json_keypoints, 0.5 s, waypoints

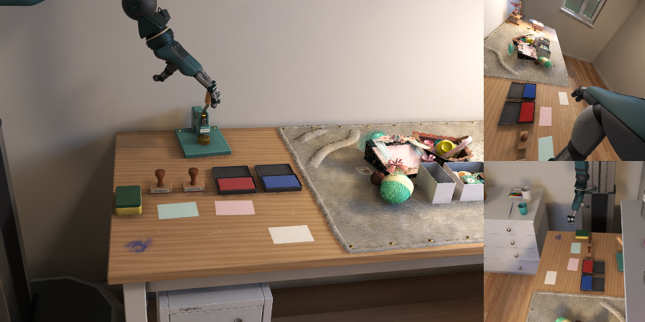R 444 -90 1065, 0 25 -97, 80 -58 -15, 96, tips 15 -36 106, 21 130 107, 4 130 108. Camera 341 -1267 1543, 18 85 -49, 98 -18 5
{"arm": {"points": [443.9, -119.8, 1181.6, 397.8, -56.0, 1074.0, 490.7, -123.4, 1056.9], "thumb": [15.3, -36.4, 106.4], "index": [21.2, 129.9, 106.7], "middle": [3.9, 130.3, 108.2]}}

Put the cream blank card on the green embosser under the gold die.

{"arm": {"points": [545.5, -264.4, 1211.0, 542.2, -164.4, 1123.0, 587.9, -263.9, 1084.6], "thumb": [15.3, -36.6, 106.2], "middle": [4.0, 129.7, 108.8]}}
